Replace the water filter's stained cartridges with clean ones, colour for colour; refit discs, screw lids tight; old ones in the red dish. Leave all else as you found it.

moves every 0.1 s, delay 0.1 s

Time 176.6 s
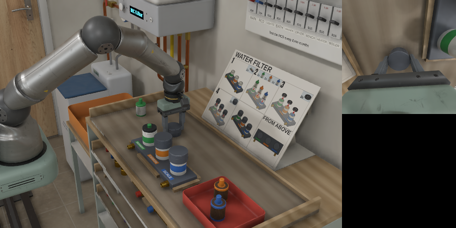C528 R504683560500600500414500449057e456574501

hold
R500500500
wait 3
R500500500500500500517
hold
hold
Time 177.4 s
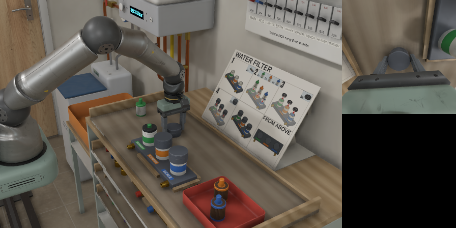C528 R504683560500600500414500449074e456574501

hold
R500496500
R500485500
R498470498
R494454493
R486450484
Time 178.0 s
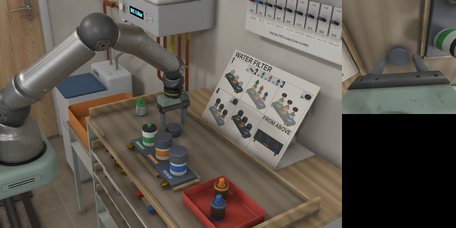C528 R503673559500600500414500449074e449567499

R474462471
R466478461500500500489e458471475
R463491457
R468498463500500501500
R479501476
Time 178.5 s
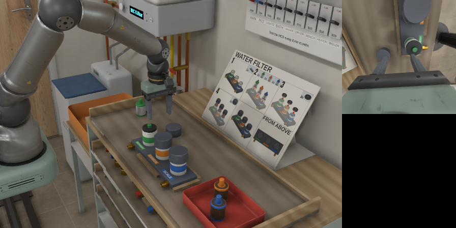C528 R487658541501600500414501449063e428552489

R489501488
hold
R499500499
hold
hold
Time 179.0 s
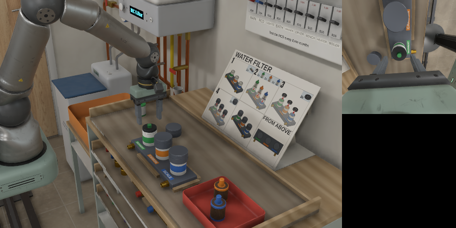C528 R483659536500600500414500449063e424551488

hold
R500509499
R500518499
R500518500
R500512500
R500506500
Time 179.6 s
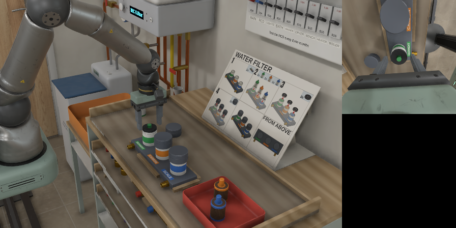C528 R483665536500600500414500449063e428553488

hold
R500500500
R500500500500500500460
R500500500500500500460
R500500500500500500460
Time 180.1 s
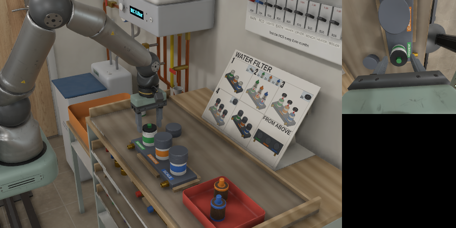C528 R483666536500600500414500449048e429553488

R500500500500500500490
R500498500500500500490
R500487500500500500490
R500477500
R500477500
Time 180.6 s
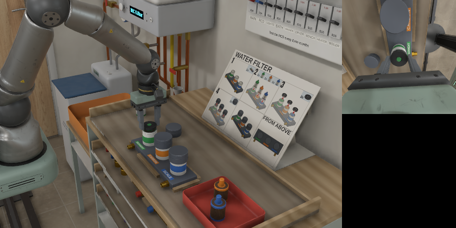C528 R483661536500600500414500449048e425551488

R500484500
R500492500
hold
hold
hold
hold
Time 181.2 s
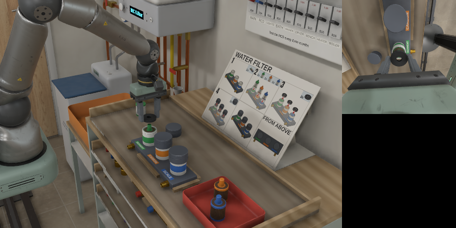C528 R483656536500600500414500449048e423550488

R510500501
R522500503
R537503505e531520496
R548506507e540527498
R551516507e543532502
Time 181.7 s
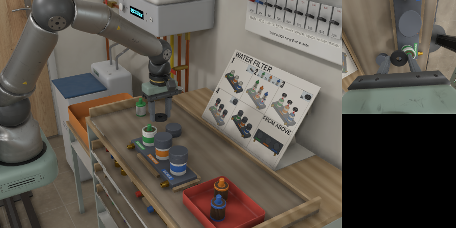C528 R501658538499600500414499449048e436558487

R547526506
R536539505
R523547503
R511543502
R504534500
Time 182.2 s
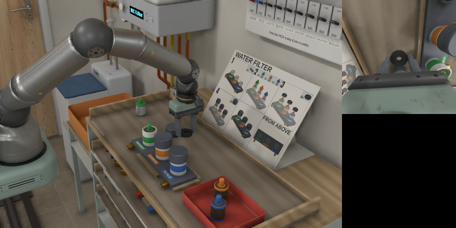C528 R515679540499600500414499449048e454575491

R500523500
R499513500
R499505500
hold
hold
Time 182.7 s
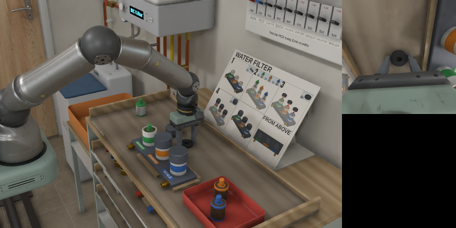C528 R515685540500600500414500449048e456578491

R500500500
R500500500500500500515
hold
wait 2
R500498500
R500488500
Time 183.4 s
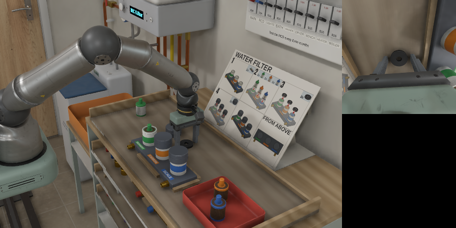C528 R515685540500600500414500449063e456578491

R499474500
R494458499e482479494
R486448498e474472493
R471452496e465466493
R456464495500500500469
